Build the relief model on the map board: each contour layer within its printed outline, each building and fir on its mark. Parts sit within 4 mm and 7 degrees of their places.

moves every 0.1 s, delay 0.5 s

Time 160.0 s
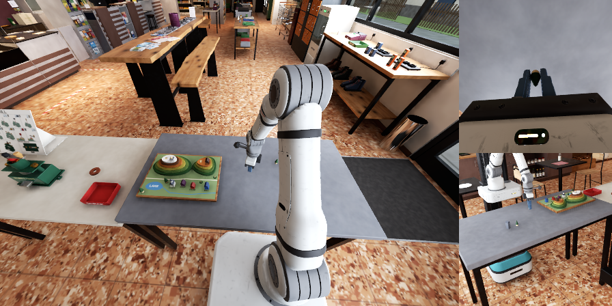C549 R521676370500600500532500595017e531540320

R436495486500496501500
R438498486499496501500
R441504487499496501500
R447510488500496501500
R463515492
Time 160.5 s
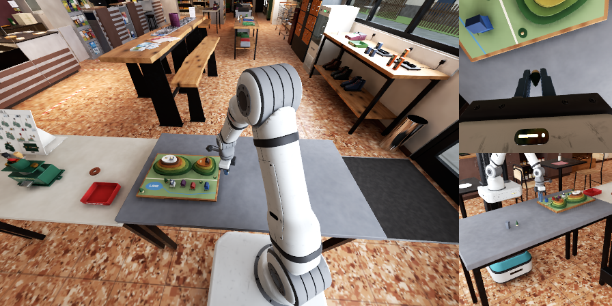C549 R489672363501600501524499597017e515539313

R481517496
R493512499
hold
R500500500500500500500
hold
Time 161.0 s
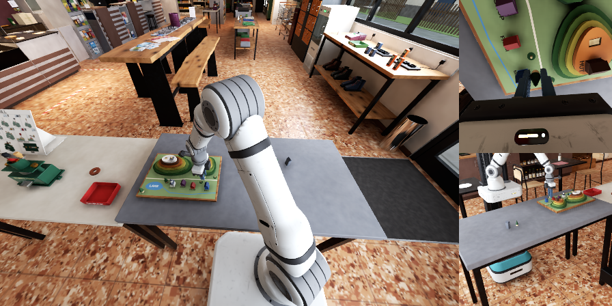C549 R465675358500600500519500598017e500544311

hold
R500502500
R500504500
R500506501
R500506501
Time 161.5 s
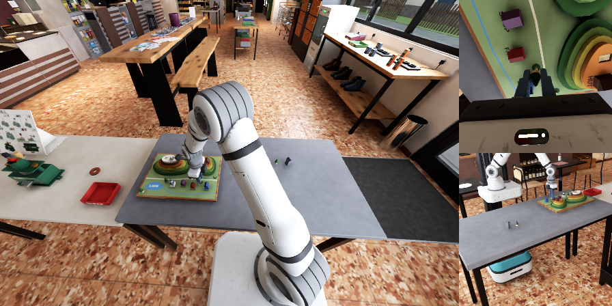C549 R463678357500600500519500598017e498546313

R500506500
R499506500
R499506500
R500505500
R501505500
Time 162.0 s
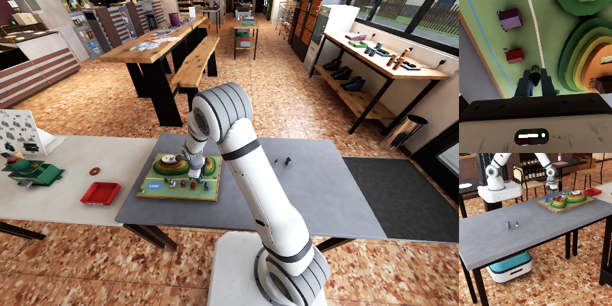C549 R463681358500600500519500598017e497547314

R500506500
R500506500
hold
hold
R500501500500500500511
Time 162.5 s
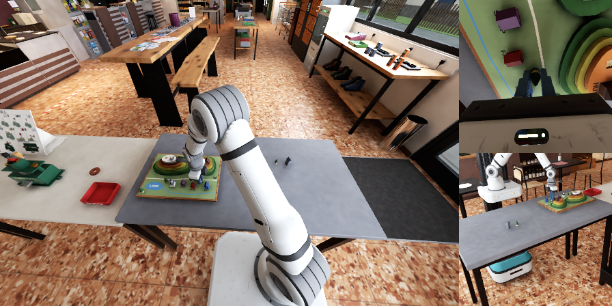C549 R463683358500600500519500598017e496549315

hold
hold
hold
R500498500
R500489499
R501477500500500500505
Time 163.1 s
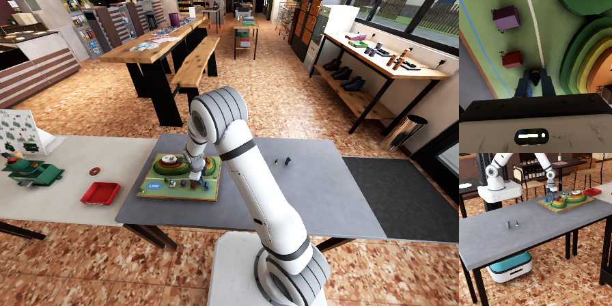C549 R462685358500600500519500598017e495550316

R509465503500502500500
R520460506500504500500
R538469512500508500500
R553483517500511500500
R562495521499512500500
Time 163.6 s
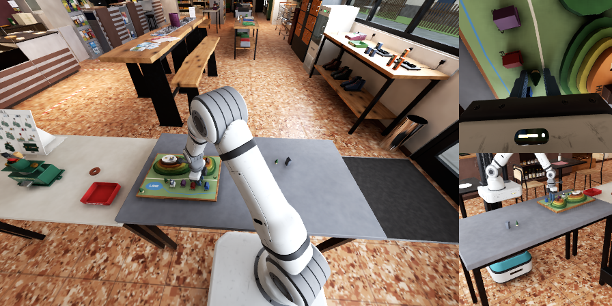C549 R463682357500600500519500598032e497547314

R564499522499512499500
R564502521500513499500
R563503520500513499500
R563503521500513499500
R563503521500513499500
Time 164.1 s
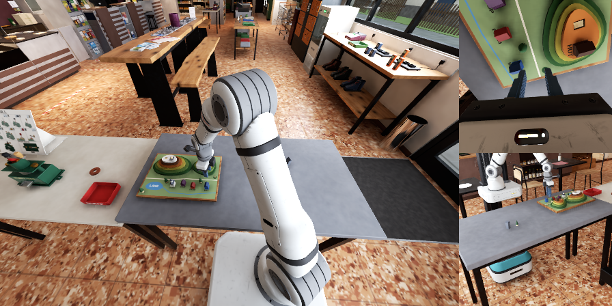C549 R480668363499600500531500595033e512538311

R563504521500513499500
R564504521501513500500
R564503521501513500500
R563503521500512499500
R563504521500512499500
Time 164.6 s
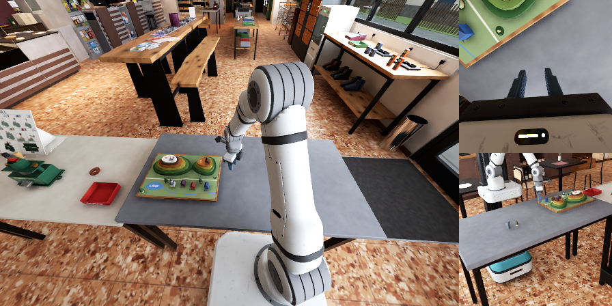C549 R512669374500600500552500586033e528539317

R563505522500513499500
R560507520500512499500
R555509518500511499500
R541512513500508499500
R527513509501506500500
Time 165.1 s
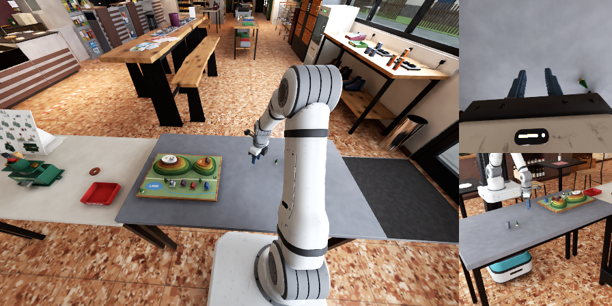C549 R548671385499600500571501570033e545543324

R512509504
hold
R500500500500500499500
hold
hold
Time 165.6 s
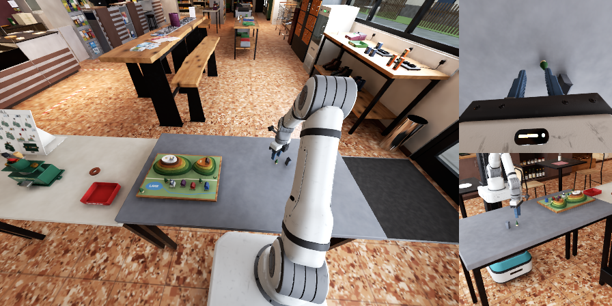C549 R571676393500600499582501558033e557551330

R500505500
R499511500
R499520500
R500525500
R500524500
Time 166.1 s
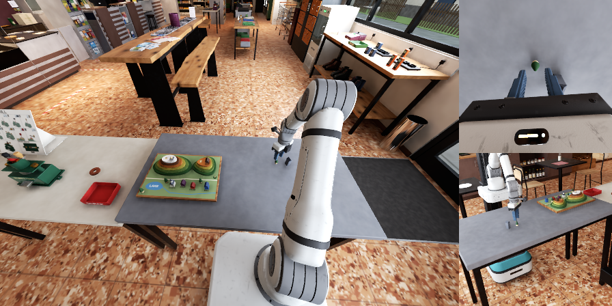C549 R573677394500600500583500556033e558551331

R500517500500500500477
R500509500
hold
hold
hold
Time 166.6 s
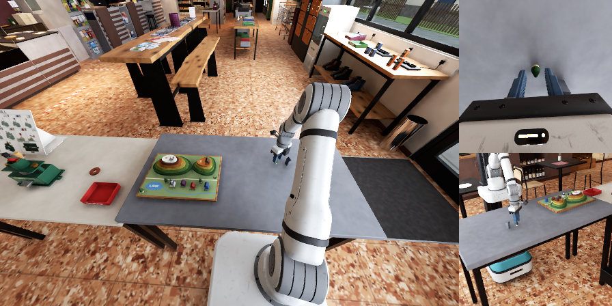C549 R573686394500600500583500556033e559557335

hold
R500498500
R498489499500500500493
R493480497
R476475492
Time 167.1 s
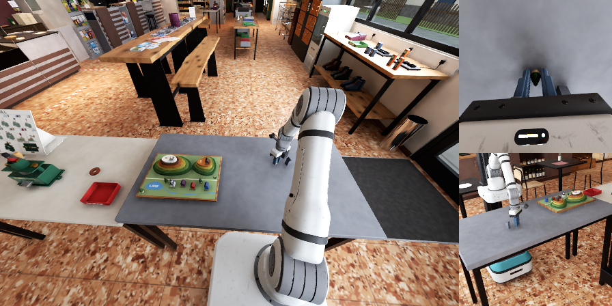C549 R573689394500600500583500556017e559558337

R458476487
R444482483
R439489480
R437495479
R436498480
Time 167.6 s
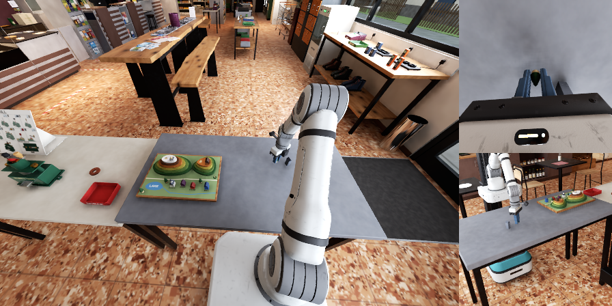C549 R567681392500600500583500556017e556553333

R436496480
R436493480
R436491479
R436491480
R437493480
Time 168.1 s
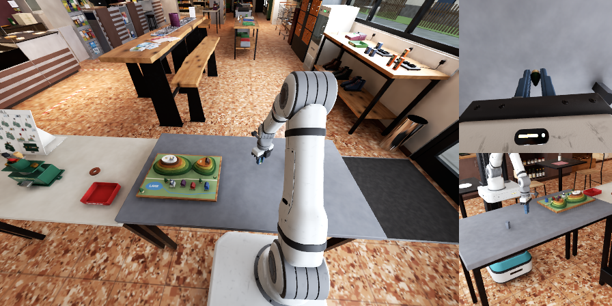C549 R535677382501600500583499556017e539545326

R437496480
R439501480
R444506482
R459512488
R475514493
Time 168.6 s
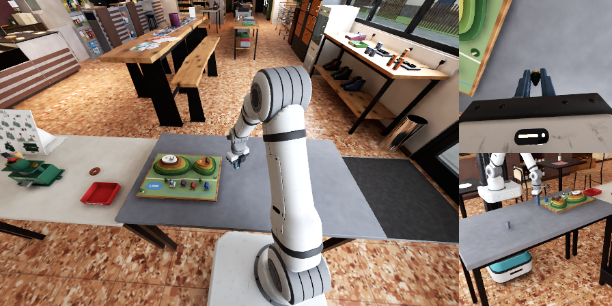C549 R506673373501600500583499556017e522541319

R489511497
hold
hold
hold
hold
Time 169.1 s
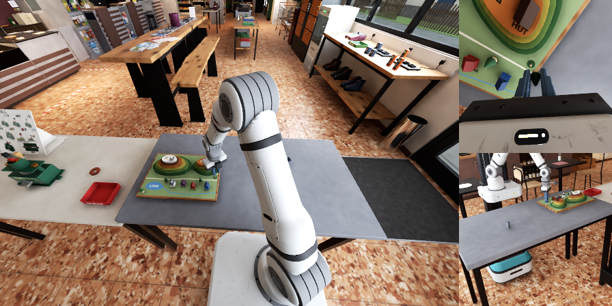C549 R481678365501600500583499556017e508544317

hold
R501502500
R501504501
R500506501
R500506501
R500506500
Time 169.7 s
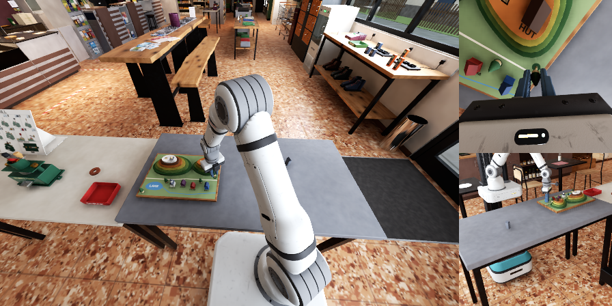C549 R481678365500600500583500556017e508544317

R500506501
R500506500
R500506500
R500505500
R500506500
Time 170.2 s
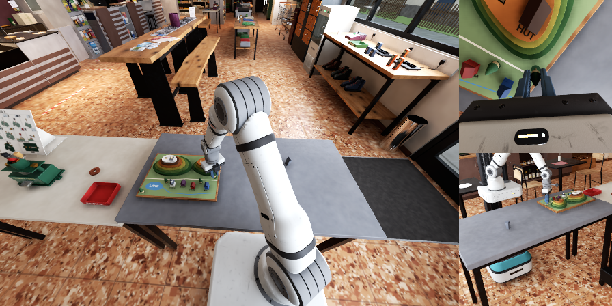C549 R481681365500600500583500556017e507546319

R500505500
R500504500
hold
hold
R500500500
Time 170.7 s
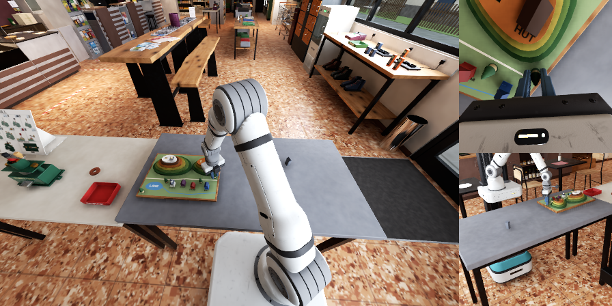C549 R481685365500600500583500556017e506548321

hold
hold
hold
R500500500500500500511
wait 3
R500497500
R500488500
R503477500500499500512
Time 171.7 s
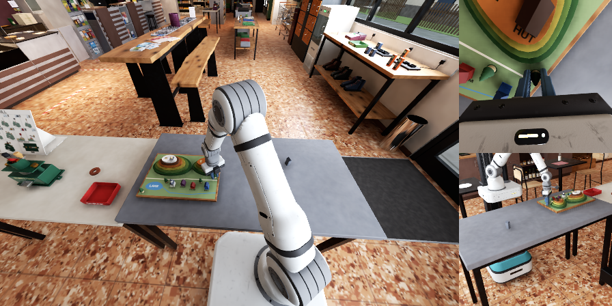C549 R481685365500600500583500556022e506548321

R509465501500497500500
R520461505500493500500
R539470510500487500500
R555484513500482500500
R562494515500479500500
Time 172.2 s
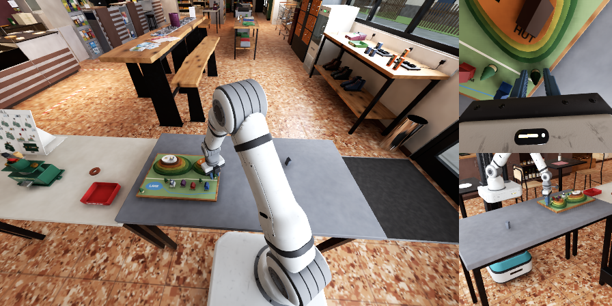C549 R481682365500600500583500556032e507546318

R562497516500478500500
R562498515500478499500
R563499515500479499500
R563500515500479499500
R563501515500478499500
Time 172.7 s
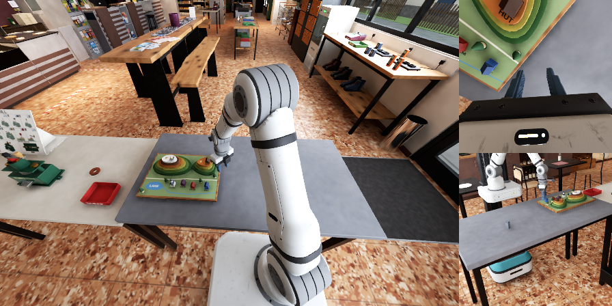C549 R499668369500600500569500572040e522537314

R563500516500478499500
R563500516500479499500
R563500516501479499500
R563501515501478499500
R563501515500478499500
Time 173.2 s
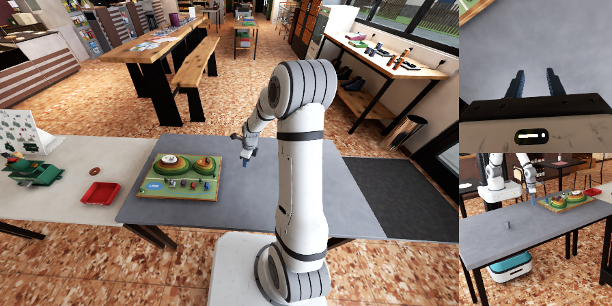C549 R531667377499600500537501593040e538538318

R562503515500479499500
R558506515500480499500
R551509513500482499500
R537512509500487500500
R523512505500492500500
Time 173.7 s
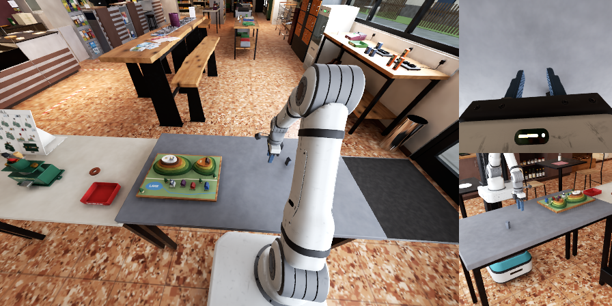C549 R563668385500600500499500600040e554542322

R510507502
R502502501501499499500
hold
hold
R499505500
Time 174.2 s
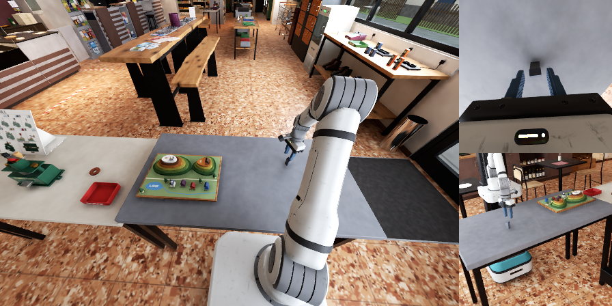C549 R589672391499600499468500595040e566550327

R499510499500499500500
R499519499
R500524499
R500522500
R500516500500500500477
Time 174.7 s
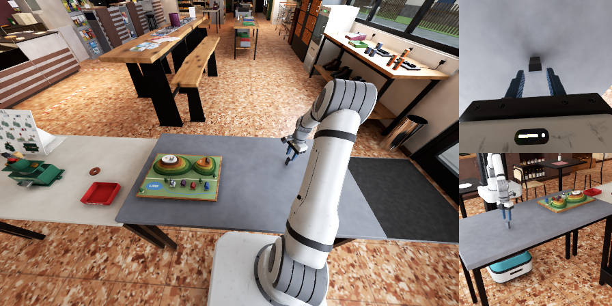C549 R590673391500600500467500595040e566551328

R500508500
hold
R500500500
hold
hold
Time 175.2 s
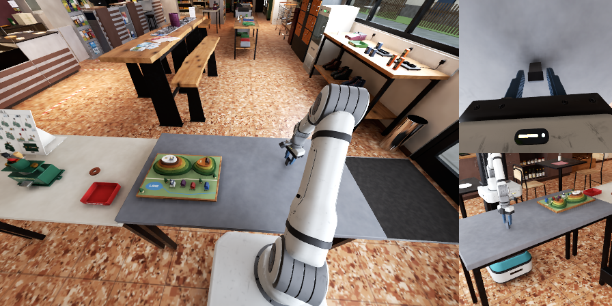C549 R590683391500600500467500594040e568556332

R500498500
R499489500
R497477500
R487464499500501500500
R474457498500502500500
R459460498500503500500
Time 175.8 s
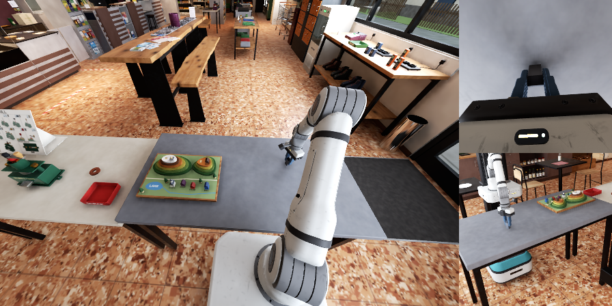C549 R590684391500600500467500594025e568557332

R447468498500504500500
R439480497499504500500
R435490497499504501500
R434497497500505501500
R434499497500505501500
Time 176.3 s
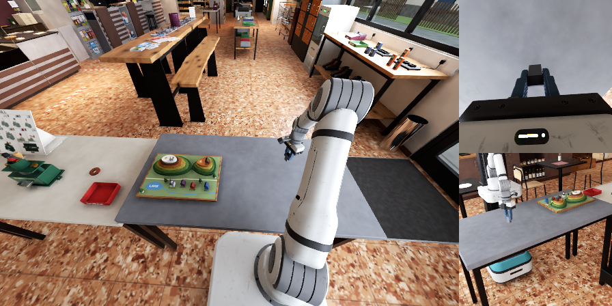C549 R582669391500600501468500595025e560546325

R434499497500504501500
R434500497500504501500
R434501498500505501500
R434500498500505500500
R434500497500504500500
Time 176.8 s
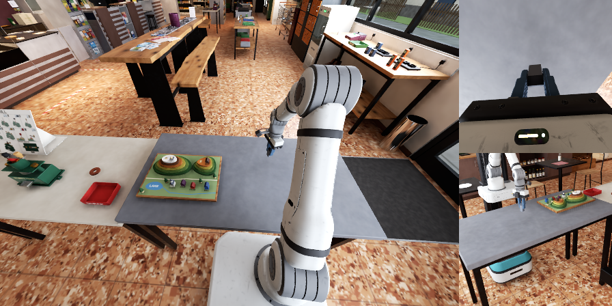C549 R550662390501600500476500597025e543540321

R435499497500504501500
R436494497500504501500
R436488497500505501500
R435485497500505501500
R436485497500504501500
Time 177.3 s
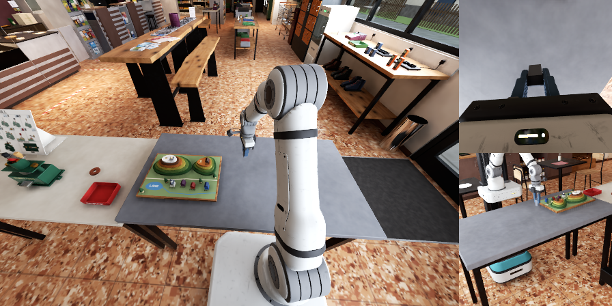C549 R513662388501600500485500599025e527541321

R436486497500504500500
R436487497500504500500
R435488497500504501500
R435489498500505501500
R435492497500505501500
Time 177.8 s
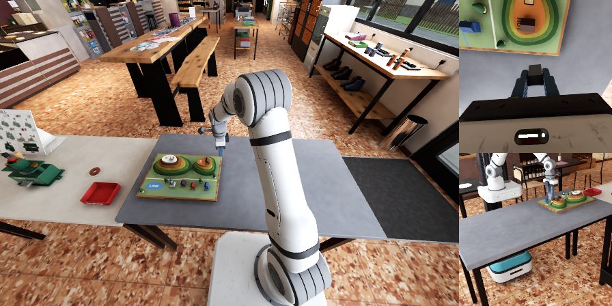C549 R483657387500600500492500600025e512544319

R435496497500504500500
R437501497500504501500
R443506497500504501500
R459512498500503501500
R476514499
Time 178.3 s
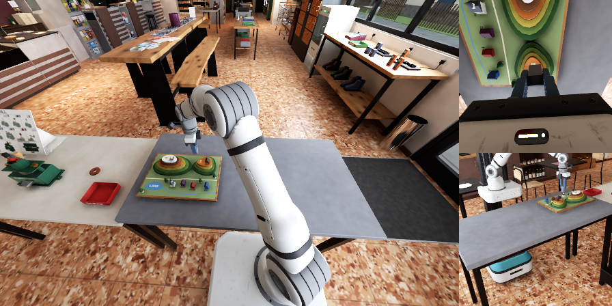C549 R446650386500600500501500600025e496552318

R490510500
hold
hold
hold
hold
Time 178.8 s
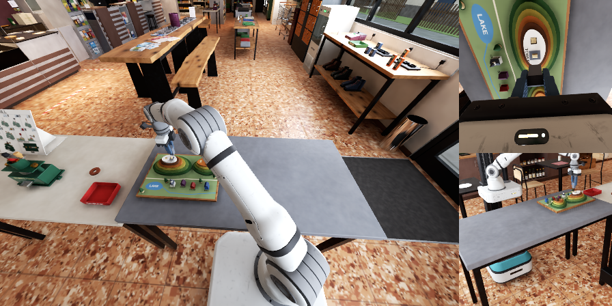C549 R422654385500600500506500600025e482566321

hold
R500501500
R500503500500501500500
R500505501
R500506501
R500506501
R500506500
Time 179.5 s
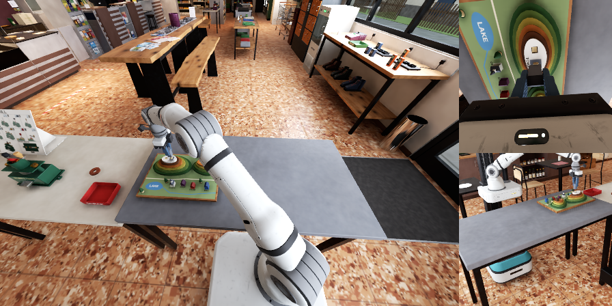C549 R421655385500600500506500600025e482567321

R500506500
R500506500
R500506500
R500506500
R499506500
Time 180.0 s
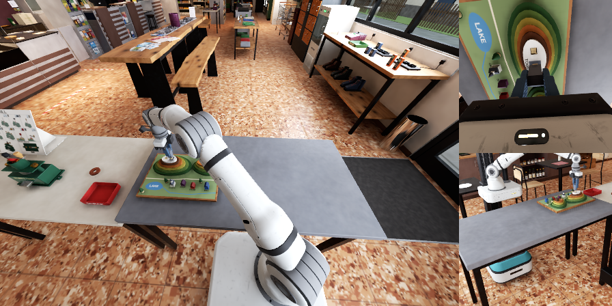C549 R421658385500600500507500600025e481569321

R499504499
hold
hold
hold
R500501500500500500510
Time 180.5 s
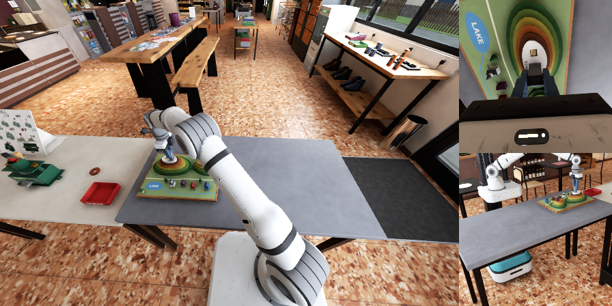C549 R421662385500600500507500600025e480570322

hold
hold
hold
R501498500
R500493500
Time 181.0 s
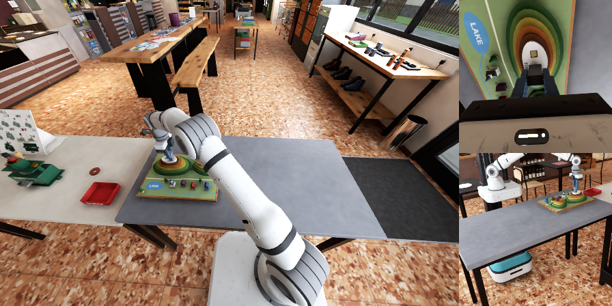C549 R421662385500600500507500600031e480570322

R500487500500500500505
R500475499
R502466498500500500515
R506459494
R511457489500500500511
R515462484
